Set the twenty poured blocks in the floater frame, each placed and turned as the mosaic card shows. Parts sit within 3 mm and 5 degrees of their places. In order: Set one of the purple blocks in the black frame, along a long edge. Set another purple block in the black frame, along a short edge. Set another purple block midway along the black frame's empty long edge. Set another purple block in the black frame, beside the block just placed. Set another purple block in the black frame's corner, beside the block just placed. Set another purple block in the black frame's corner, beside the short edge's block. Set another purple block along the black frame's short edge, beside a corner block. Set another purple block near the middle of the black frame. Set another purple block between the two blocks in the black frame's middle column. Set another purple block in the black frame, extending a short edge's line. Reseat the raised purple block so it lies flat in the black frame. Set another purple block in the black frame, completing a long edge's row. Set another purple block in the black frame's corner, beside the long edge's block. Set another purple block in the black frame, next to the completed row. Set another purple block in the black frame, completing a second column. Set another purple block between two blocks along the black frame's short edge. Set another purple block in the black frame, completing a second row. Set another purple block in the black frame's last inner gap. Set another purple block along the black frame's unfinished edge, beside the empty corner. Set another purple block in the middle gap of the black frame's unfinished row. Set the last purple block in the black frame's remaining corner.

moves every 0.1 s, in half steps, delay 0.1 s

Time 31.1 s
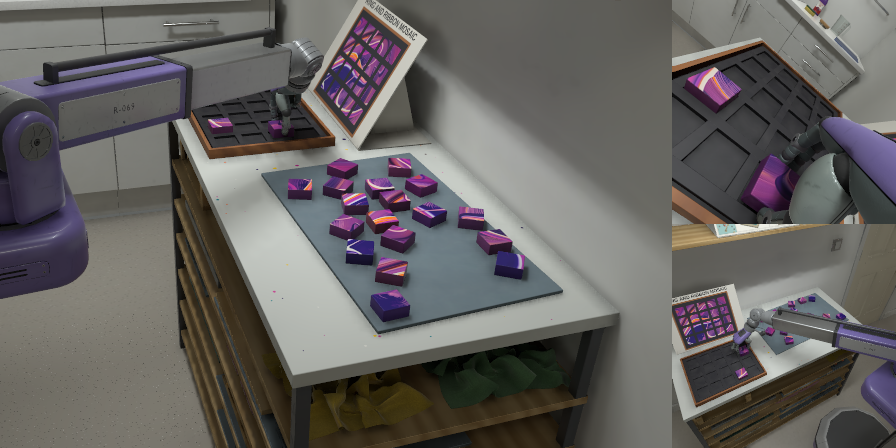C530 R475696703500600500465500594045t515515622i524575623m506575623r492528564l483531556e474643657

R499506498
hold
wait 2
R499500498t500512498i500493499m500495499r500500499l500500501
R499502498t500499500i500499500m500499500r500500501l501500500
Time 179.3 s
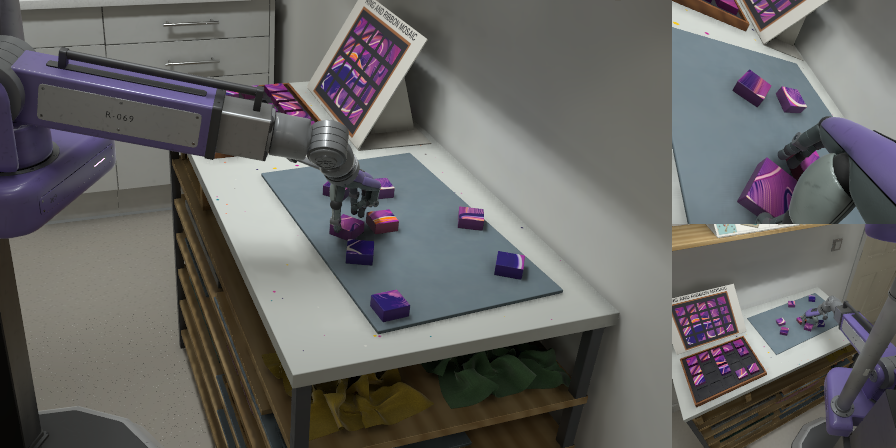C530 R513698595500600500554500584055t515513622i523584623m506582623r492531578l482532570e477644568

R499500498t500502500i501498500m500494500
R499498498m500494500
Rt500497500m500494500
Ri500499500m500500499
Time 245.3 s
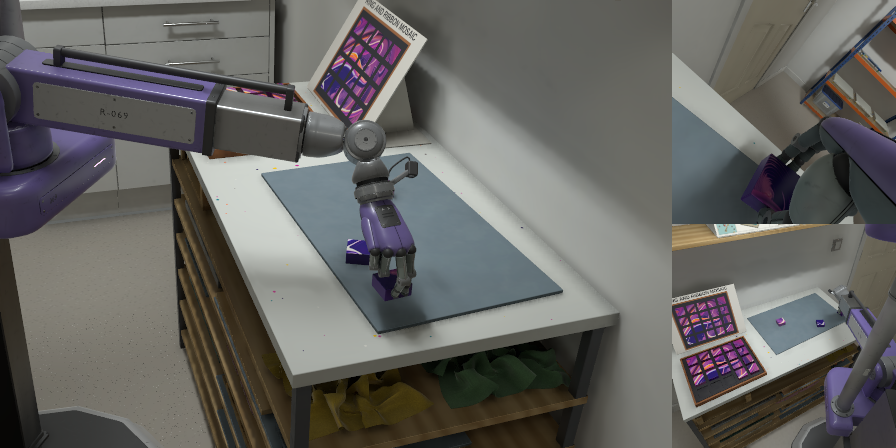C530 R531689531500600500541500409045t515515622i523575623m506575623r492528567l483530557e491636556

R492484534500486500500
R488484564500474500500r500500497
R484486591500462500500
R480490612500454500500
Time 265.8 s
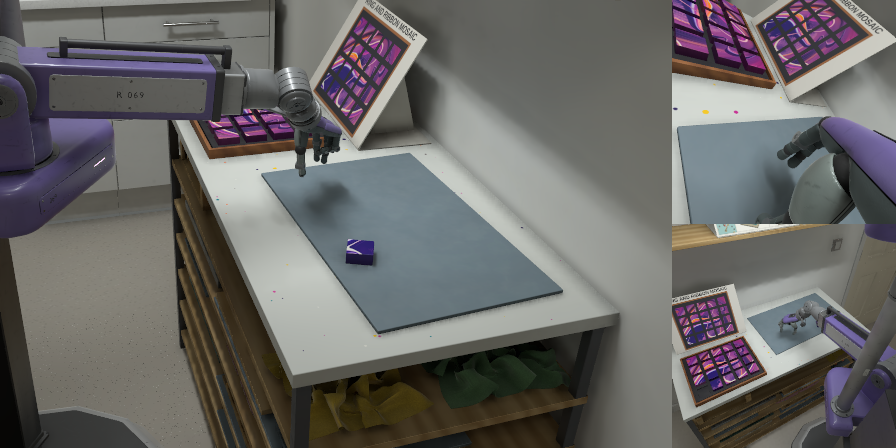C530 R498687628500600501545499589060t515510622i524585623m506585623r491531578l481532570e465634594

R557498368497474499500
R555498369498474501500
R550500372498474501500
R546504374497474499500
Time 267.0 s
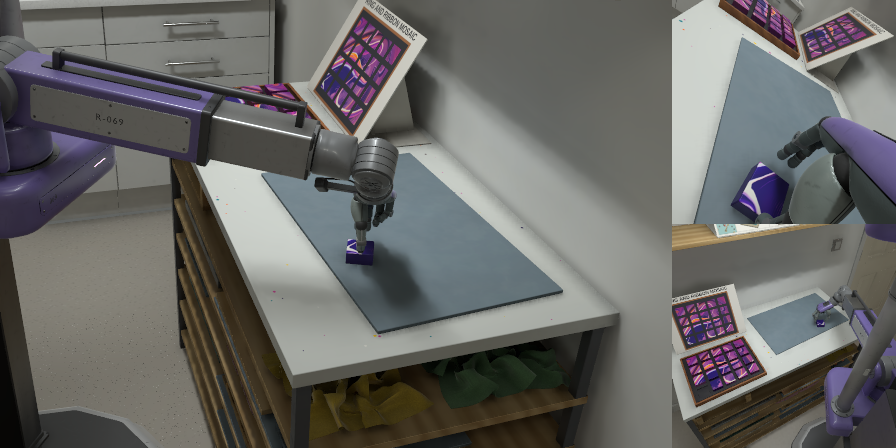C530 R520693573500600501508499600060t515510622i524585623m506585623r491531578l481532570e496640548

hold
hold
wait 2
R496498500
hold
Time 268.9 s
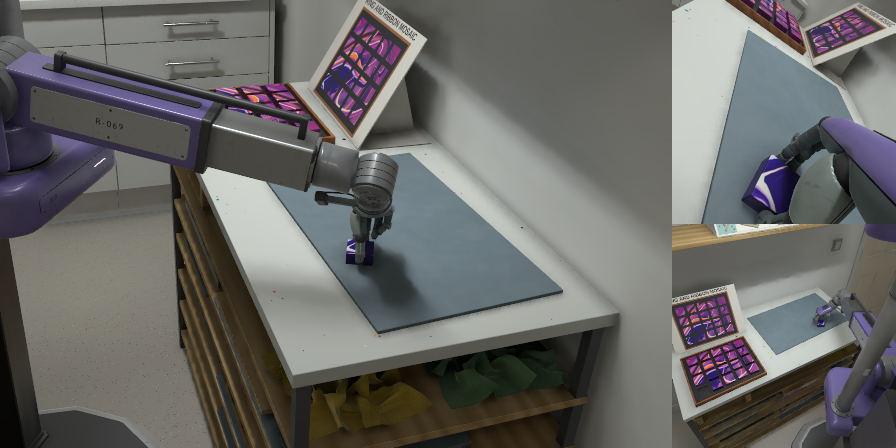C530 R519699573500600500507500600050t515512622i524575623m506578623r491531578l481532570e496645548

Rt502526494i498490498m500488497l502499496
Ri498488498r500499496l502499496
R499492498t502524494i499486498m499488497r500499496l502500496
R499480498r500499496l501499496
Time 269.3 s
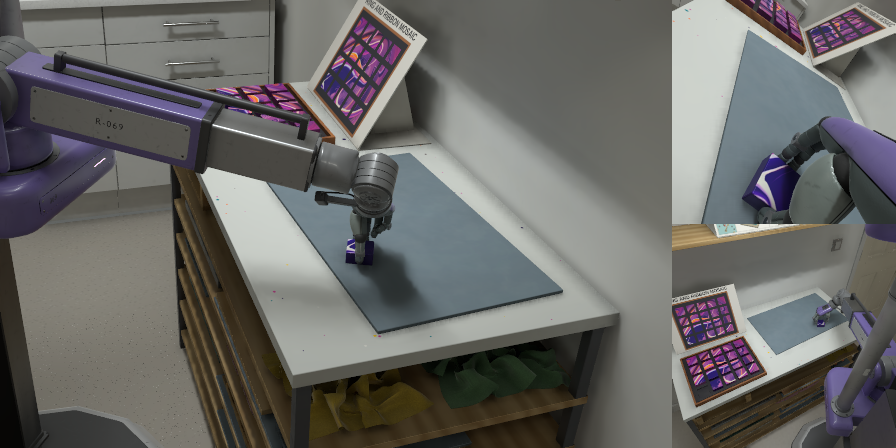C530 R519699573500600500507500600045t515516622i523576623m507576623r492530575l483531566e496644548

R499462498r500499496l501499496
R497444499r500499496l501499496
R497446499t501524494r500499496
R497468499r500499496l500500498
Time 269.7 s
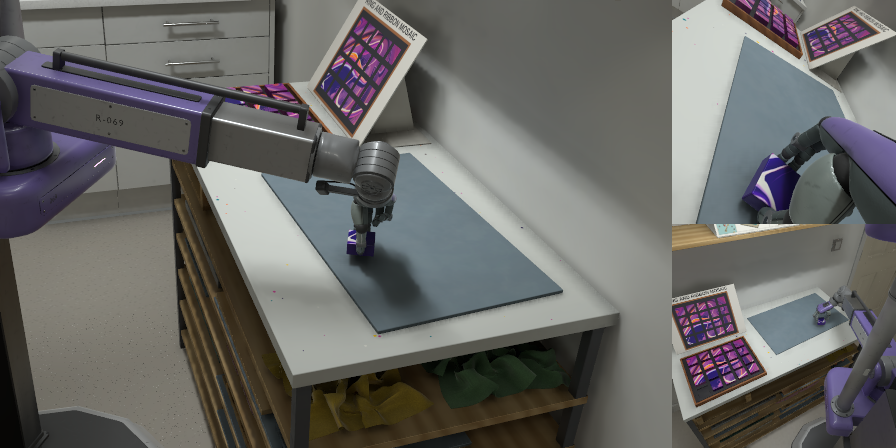C530 R519691573500600500507500600045t515516622i524575623m506576623r492529570l484530560e496637548

Rr500499496l500500498
hold
hold
R492492514500504500500r500500497l500501499
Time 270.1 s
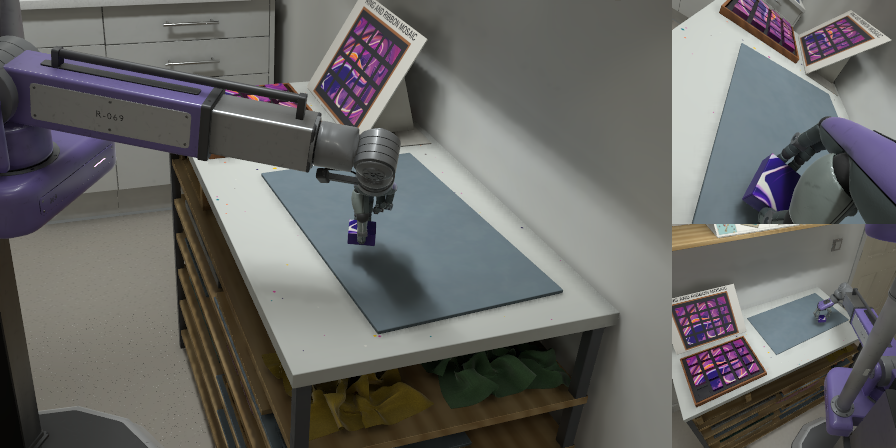C530 R519689573500600500507500600045t514516622i524575623m506576623r492528567l483530557e496636548

R483484535500508500500
R471482564500512500500
R461486586500516500500
R455490605501518497500
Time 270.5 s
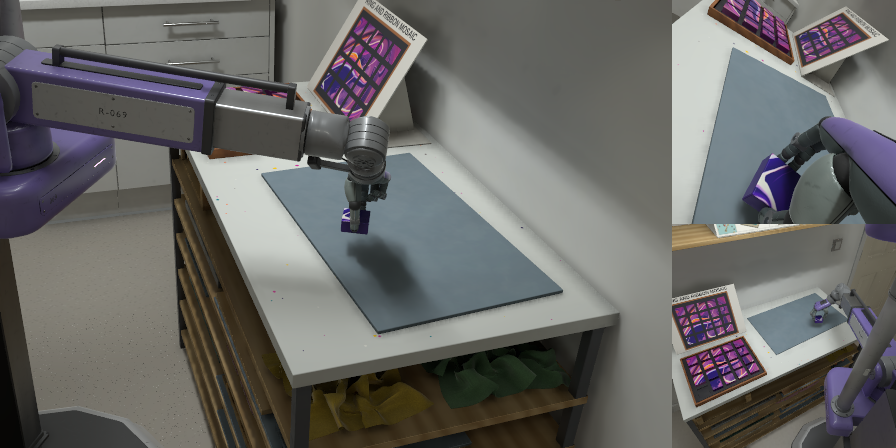C530 R514686585499600500515500599045t514516622i524575623m506576623r492528565l483531556e489634558

R452492611502520499500
R449494618502522499500
R448498620502522499500
R448498620502520499500
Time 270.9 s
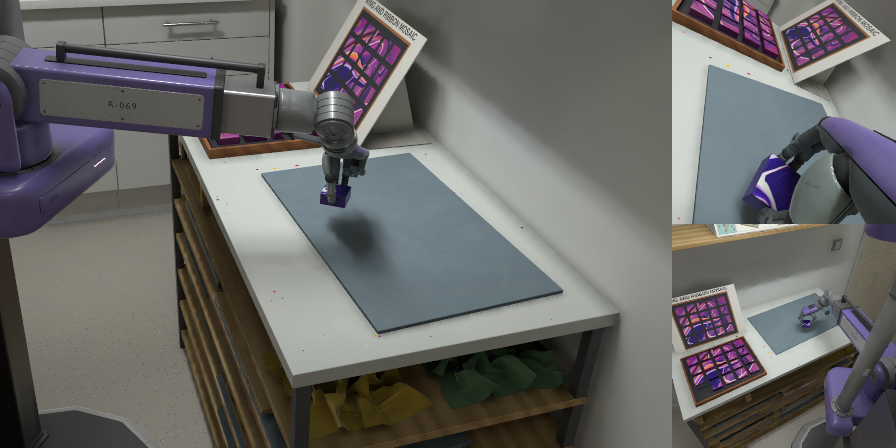C530 R504686609500600500529500596045t514516622i524575623m506576623r492528565l483531556e475633578

R445498620502520499500
R445498620502522499500
R443498623502522499500
R442498622502520499500
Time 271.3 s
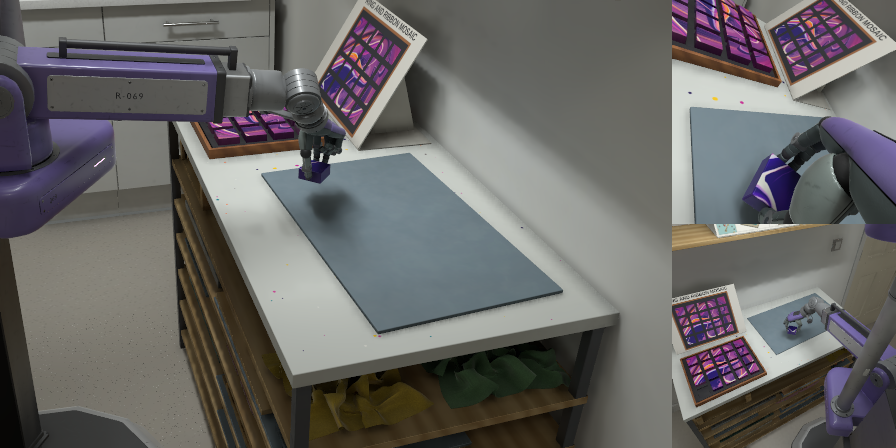C530 R493686634500600499543501590045t514516622i524575623m506576623r492528565l483531556e461633598

R440498623503520501500
R437498622503522501500
R437498622502522499500
R436498620502520499500
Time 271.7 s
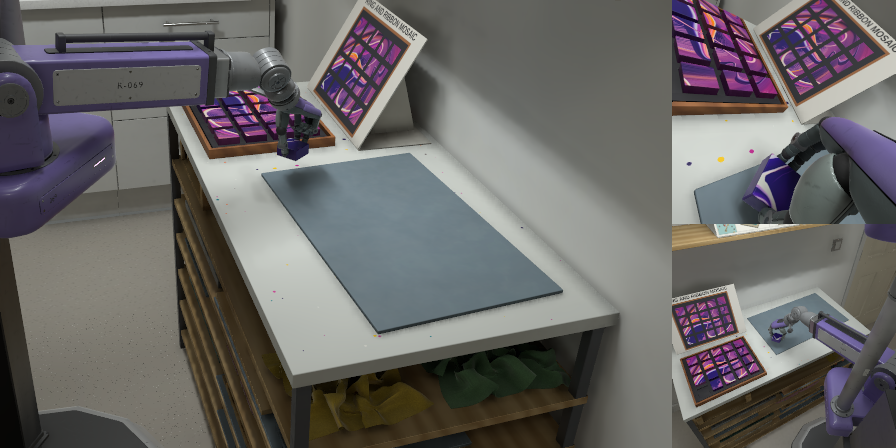C530 R481686659500600499556501583045t514516622i524575623m506576623r492528565l483531556e448632619

R434498619502520499500
R433498618502520499500
R430498617502520499500
R428498618503522501500
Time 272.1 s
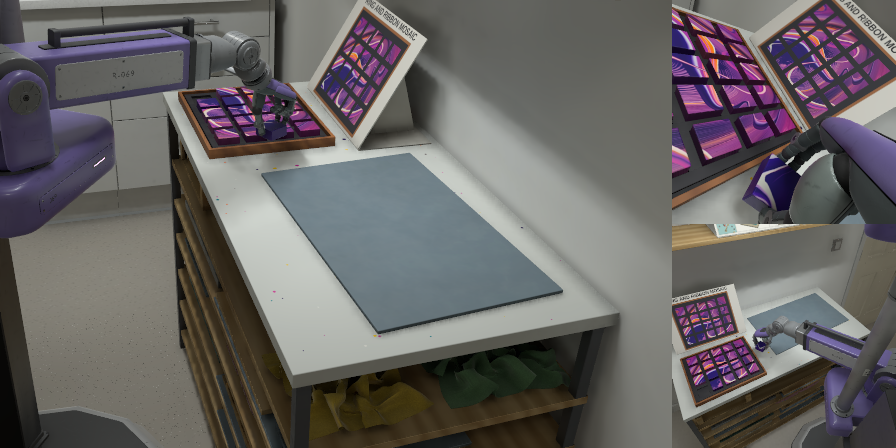C530 R467686683501600499568500574045t514516622i524575623m506576623r492528565l483531556e434633641

R430498612503522501500
R429498611503520501500t503524494r500501498
R429498611503520501500
R428498609501522502500
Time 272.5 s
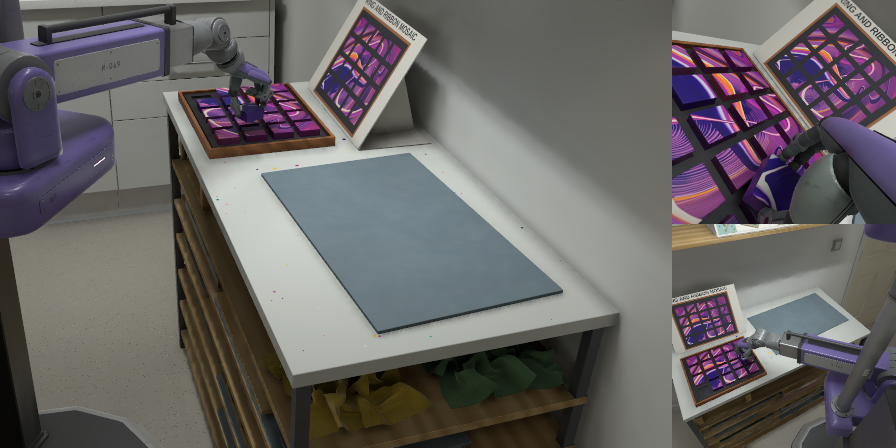C530 R453686706500600500578500563045t515516622i524575623m506576623r492528564l483531556e421633663

R428496609500522500500
R429496603502520499500
R429498603503520501500
R434500599501520502500
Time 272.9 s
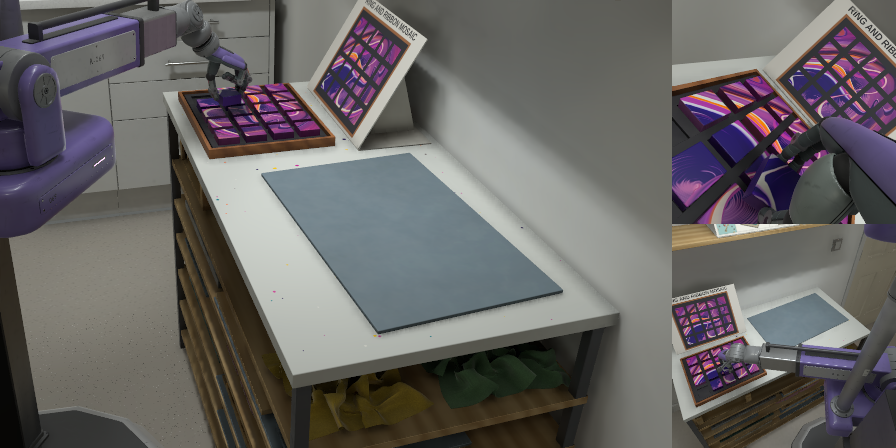C530 R438686728500600500586500550045t515516622i524575623m506576623r492529564l483531556e408633686

R436504595501520502500
R440508586500518500500
R450512574500514500500
R461514558500512500500
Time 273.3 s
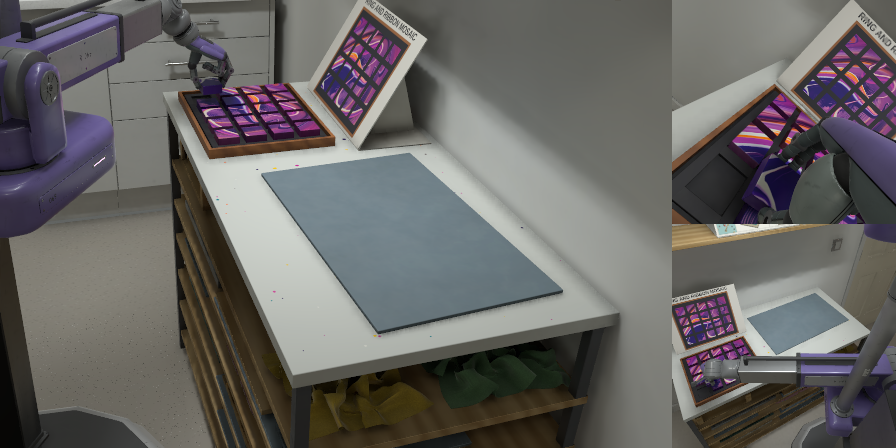C530 R426687746500600500592500539045t515516622i524575623m506576623r492529564l483531556e396635707

R471516543503508501500
R482516526503506501500
R492514511
hold
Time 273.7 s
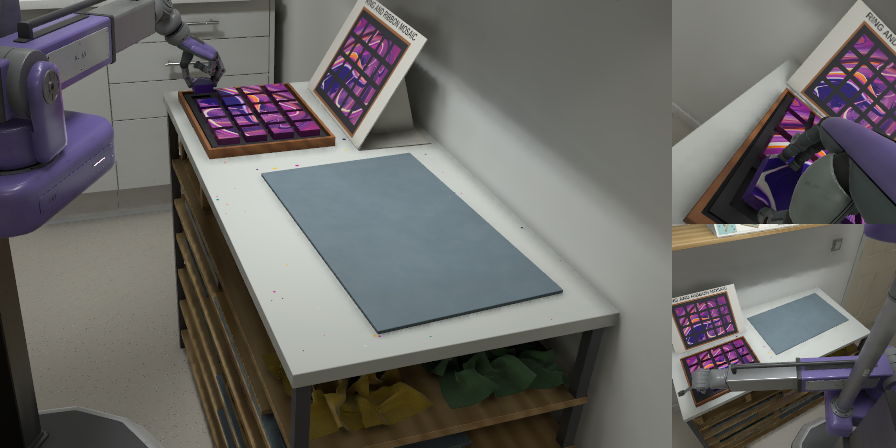C530 R421691753500600500594500534045t515516622i524575623m506576623r492529564l483531556e392638714

R499502498
hold
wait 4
R505496497
hold
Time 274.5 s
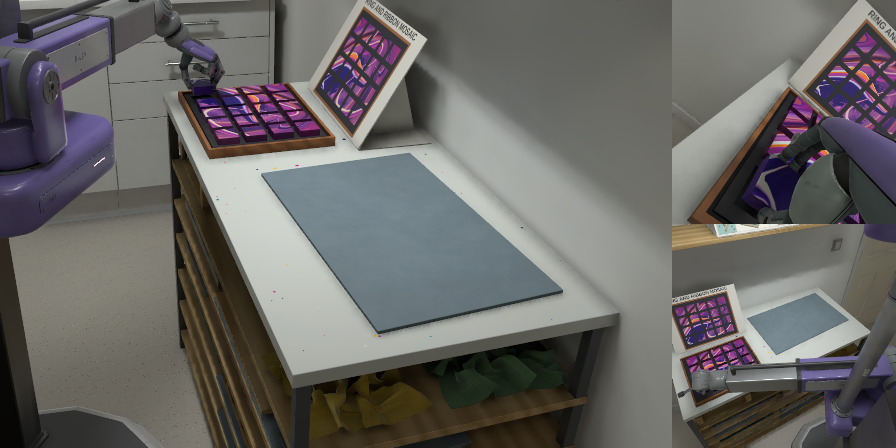C530 R421691753500600501594500534045t515516622i524575623m506576623r492529564l483531556e392638714

hold
hold
R501512497
R503524496
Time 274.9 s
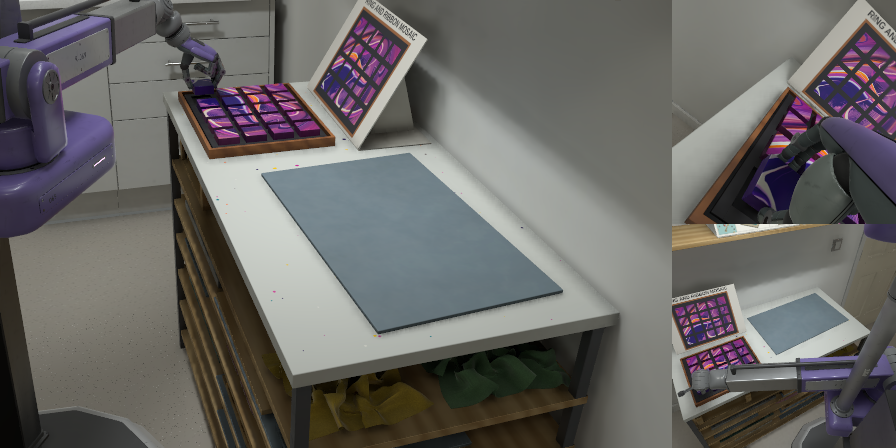C530 R422691753500600501594500534045t515516622i524575623m506576623r492529564l483531556e393639714

R503526496
R501520497500500500500
R501514497
R501512497
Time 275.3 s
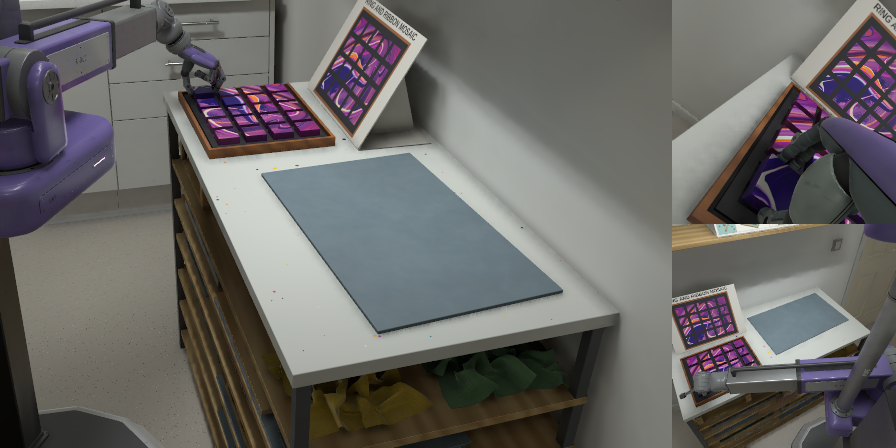C530 R422697752500600500594500534045t515516622i524575623m506576623r492529564l483531556e393643714

hold
hold
hold
R501502497t501512498i499493499m500494498
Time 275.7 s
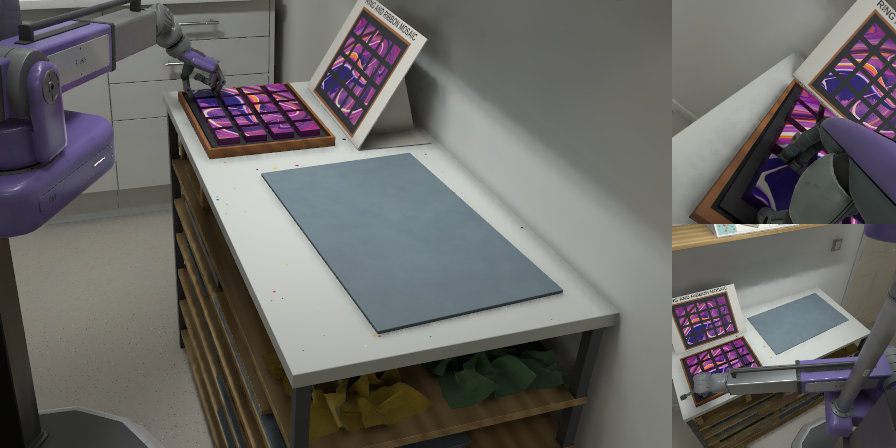C530 R422698752500600500594500534045t515516622i524575623m506576623r492529564l483531556e393644714

R501506497t500499500i499500500m500499500r500500501
Ri500501500m500501500r500499500
Rr500500499
Rt500500499i500501500m500502500r500500499
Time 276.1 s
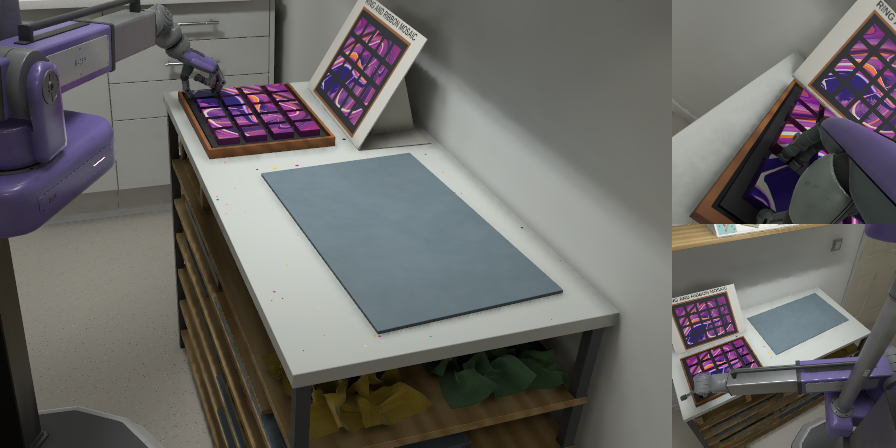C530 R421698752501600501594499534048t515514622i524577623m506576622r492528564l483531556e392644714

Rt500499500i500501500m500503500
R501498497t500496500i500505500m500506501
R501490497t500496500i500504500m500507501
R501478497m499508501
R503470498t500500499
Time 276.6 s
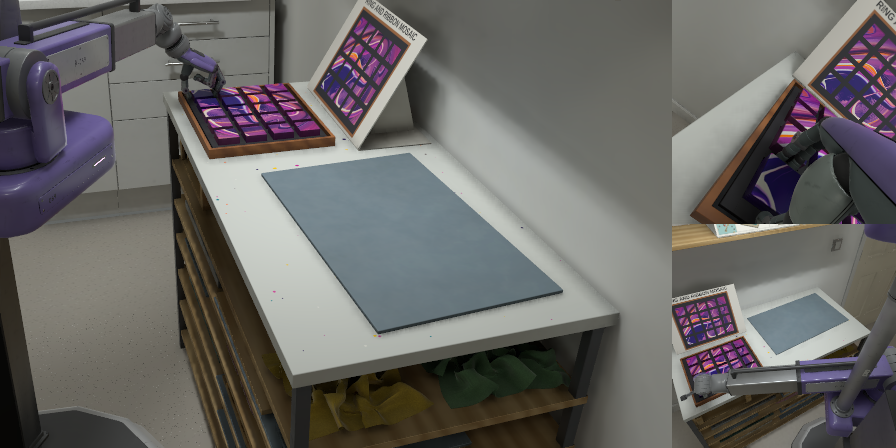C530 R421697752500600500594499534055t515510622i524581623m506579623r492528564l483531556e392643714

R503478498t500501500m499506500
Rm500503500
R499496498m500501500
hold
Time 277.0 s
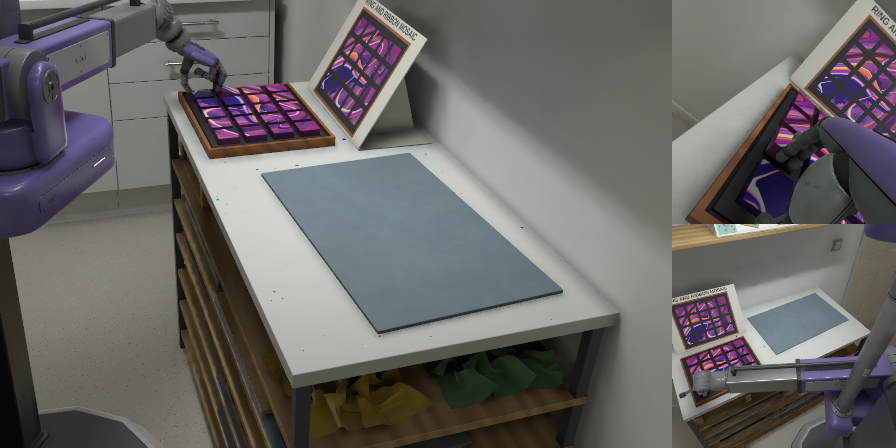C530 R422694752500600500594500534057t515511622i524581623m505584623r492528564l483531556e393641714

Rm501499500
Rm501498500
Rt500501500r500500501l500500501
Ri500501500r499501505l500500506
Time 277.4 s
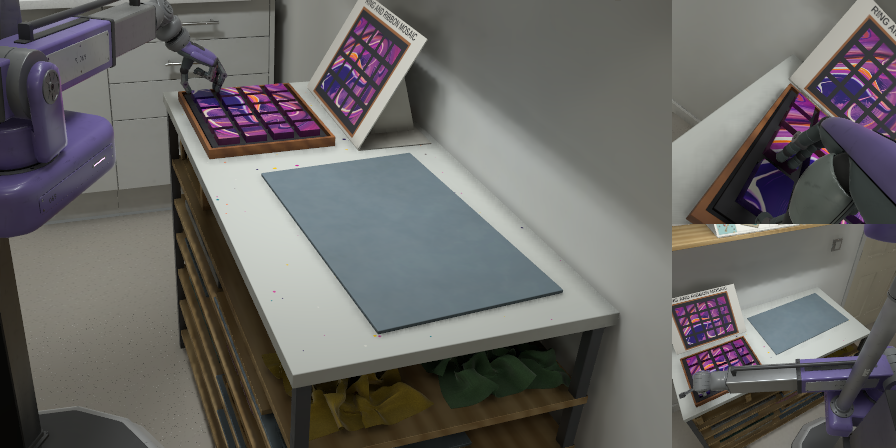C530 R421694752500600500594500534057t515511622i524581623m506583623r492528564l483531556e393640714

R501494497t500499500i500504500m500502500r499501505l499500510
R501476497t500495500i500507500m500506500r499502510l500500506
R495450496t500492500i500510499m500509500l500500506
R477416492t500490500i500510499m500511500r500502506l501500505
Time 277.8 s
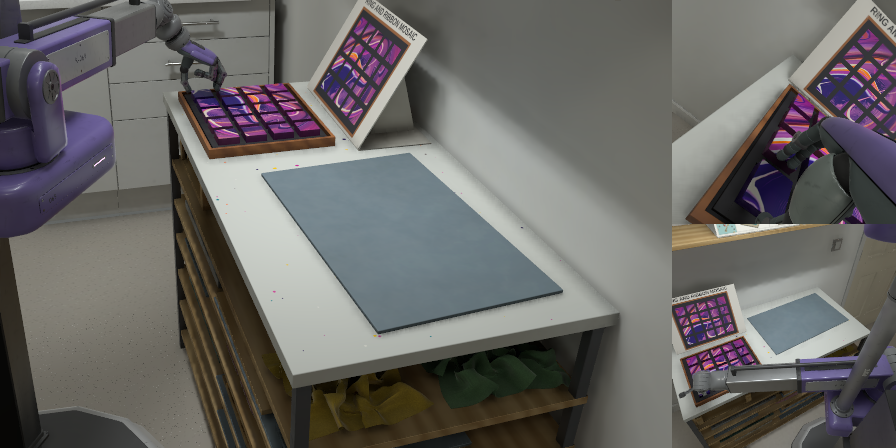C530 R421691752500600500594500534063t515509622i524587623m506586623r492530573l482531564e392636714

R454396487t500489500i500510498m500511500l500502506
R427414479t500491500i500508498m500509500r500501502l500501503
R408446475l500501502
R411476476l500501502
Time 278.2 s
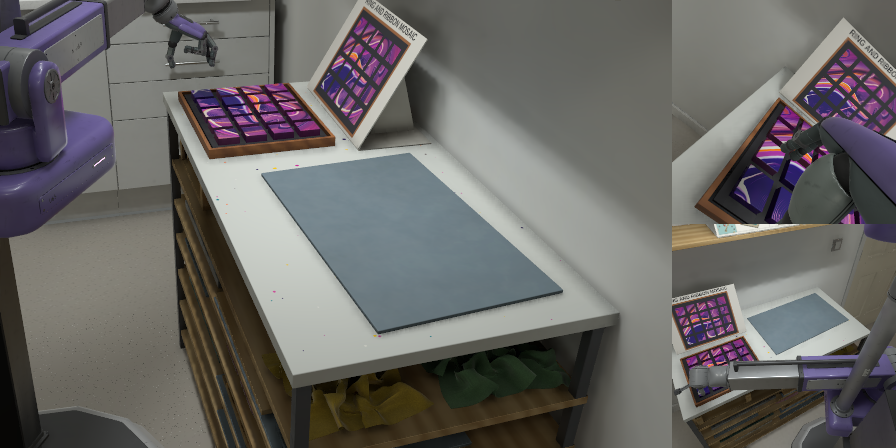C530 R410674749500600501594500534087t515496622i524598621m506599623r492531578l482532569e381623710

R430492482
R456500488
R477500492
hold
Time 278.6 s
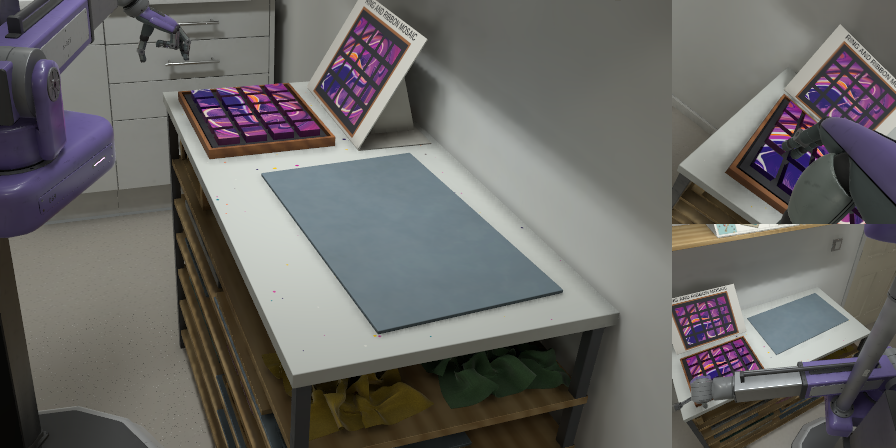C530 R398672746500600501594499534090t515495622i524599621m506600623r491532579l482532570e372622707

hold
hold
hold
hold
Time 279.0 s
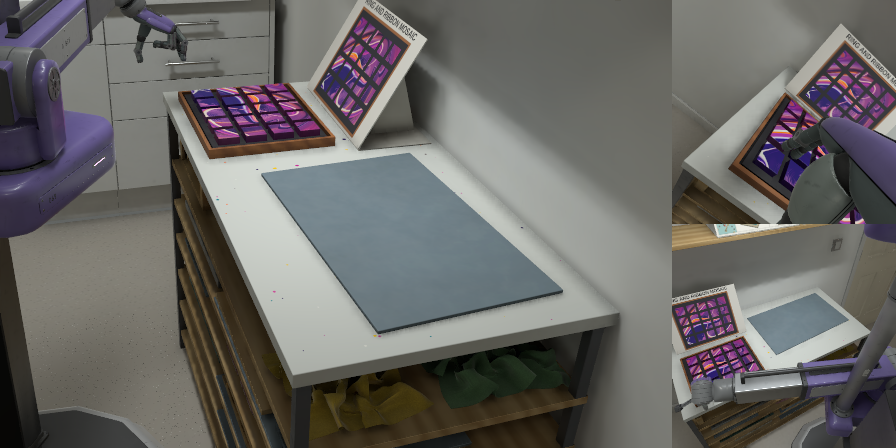C530 R397672746500600500594500534090t515495622i524599621m506600623r491532579l482532570e372622707

hold
hold
hold
hold
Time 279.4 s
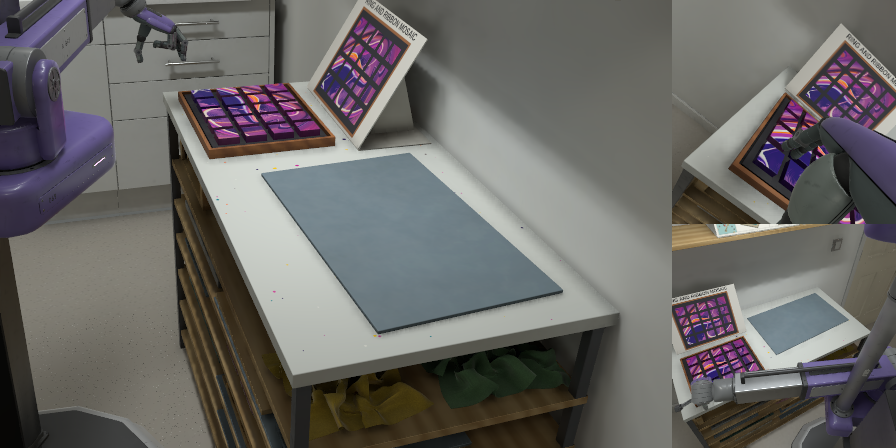C530 R397672746500600500594500534090t515495622i524599621m506600623r491532579l482532570e372622707

hold
hold
hold
hold
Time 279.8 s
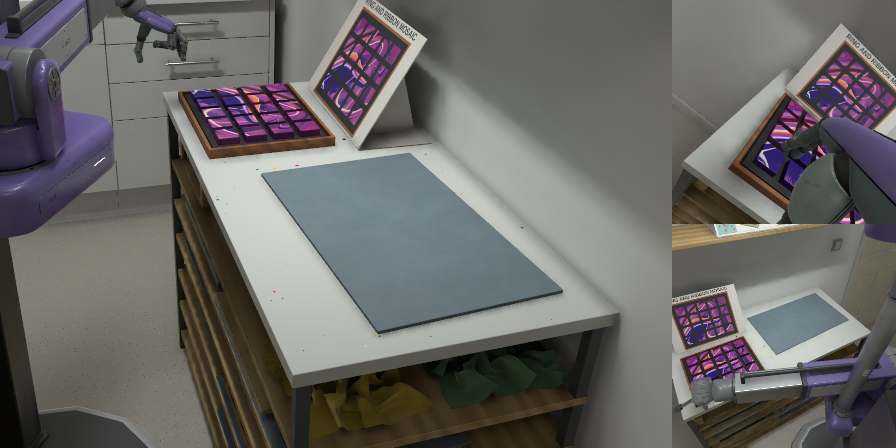C530 R397672746500600500594500534090t515495622i524599621m506600623r491532579l482532570e372622707

done
